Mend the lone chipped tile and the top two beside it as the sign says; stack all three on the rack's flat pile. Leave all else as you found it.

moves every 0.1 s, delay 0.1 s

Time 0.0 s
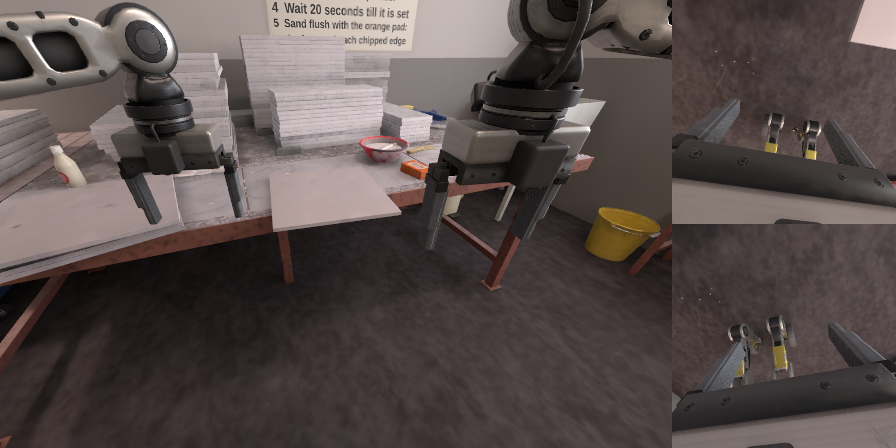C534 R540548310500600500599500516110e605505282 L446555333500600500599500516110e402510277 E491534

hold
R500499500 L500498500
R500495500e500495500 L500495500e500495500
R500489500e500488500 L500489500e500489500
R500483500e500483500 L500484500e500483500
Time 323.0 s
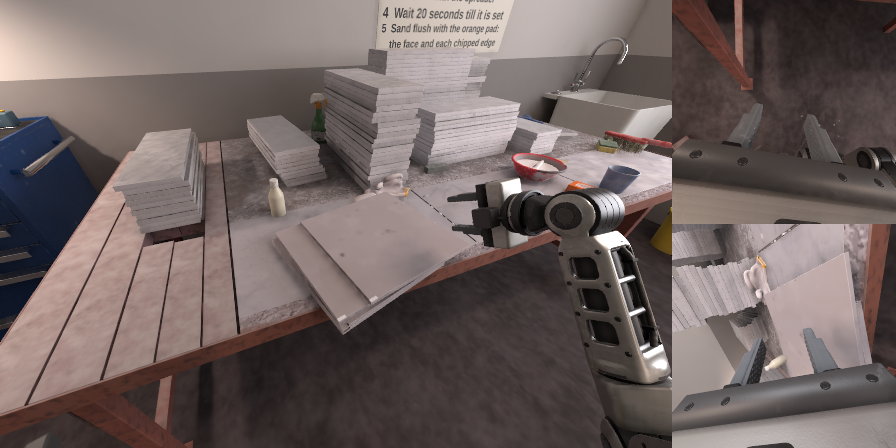C538 R558579363467554578521584450050e588597265 L419639270493587549599500514055e450600176 E482537

R451509545502495501500
R451508545501496501500
R450508545501496500500
R450508545501495500500
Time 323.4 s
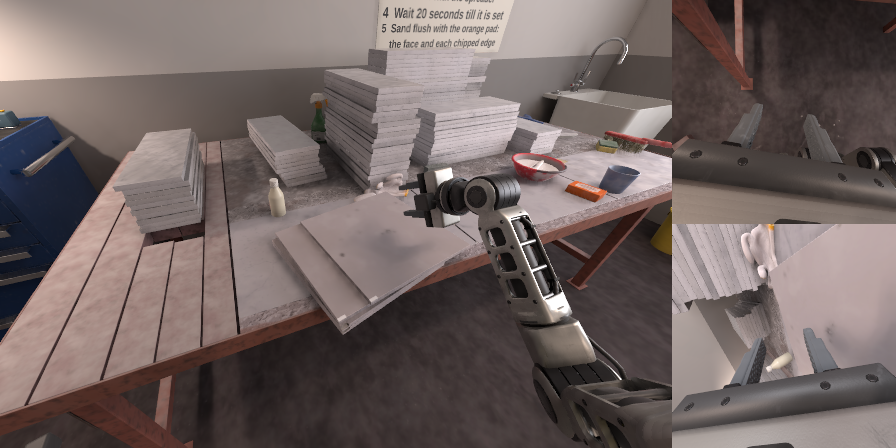C538 R537583383461552576523585453050e578596282 L419639270493587549599500514055e450600176 E482537

R451508545501495501500
R450508545502496501500
R451510544502496501500
R457513540501496500500
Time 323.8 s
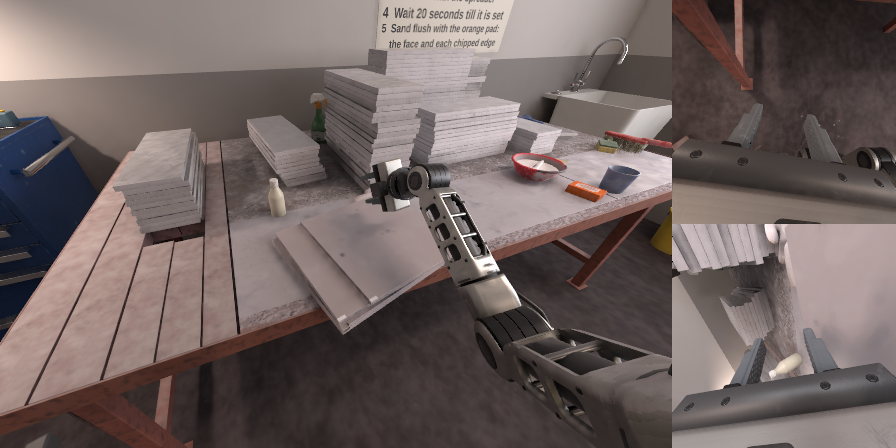C538 R516587402456551574526586456050e562590297 L419639270493587549599500514055e450600176 E482537

R466517534501497500500
R477522525
R487524516
R497518503
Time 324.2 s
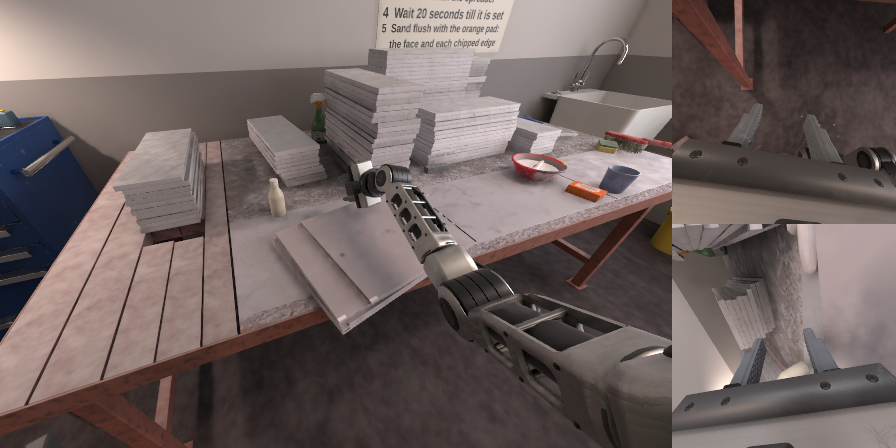C538 R503595415453550573527587458050e550581306 L419639270493587549599500514055e450600176 E482537

R505510492
R511505482
R516504476
R520506471
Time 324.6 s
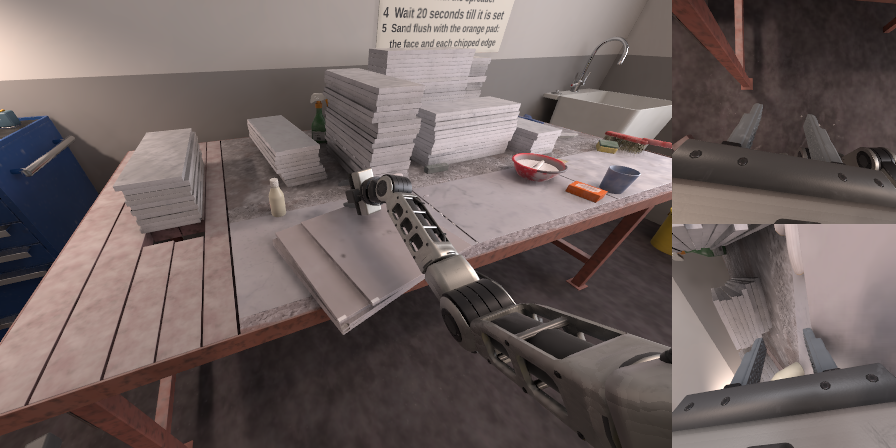C538 R505597411453548574526588460050e551584304 L419639270493587549599500514055e450600176 E482537

R521506470
R520506471
R518504473
R509494482498499499500
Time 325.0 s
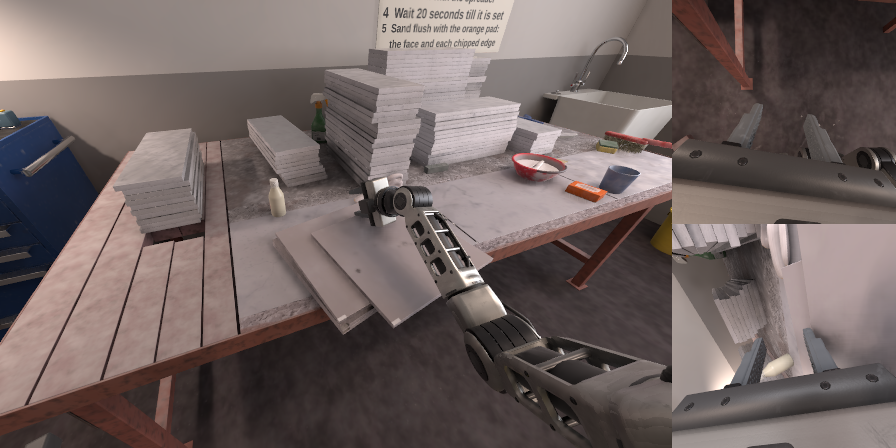C538 R513597400453548574526588460050e559592295 L419639270493587549599500514055e450600176 E482537

R496483490499497501500
R478478484503491505500
R463484470506484508500
R455490462508481509500e504511484
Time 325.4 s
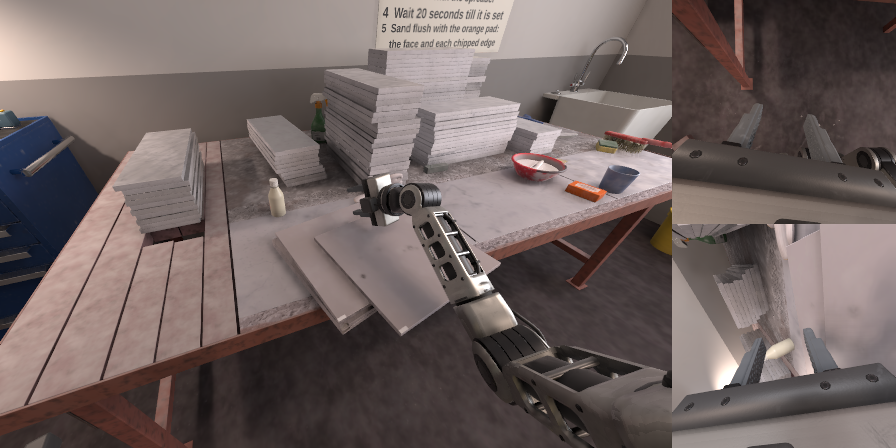C538 R508591392444545570526589464050e561594292 L419639270493587549599500514055e450600176 E482537

R453490460509480510500
R454490460509480511500
R454490459508480511500
R455490459508480510500
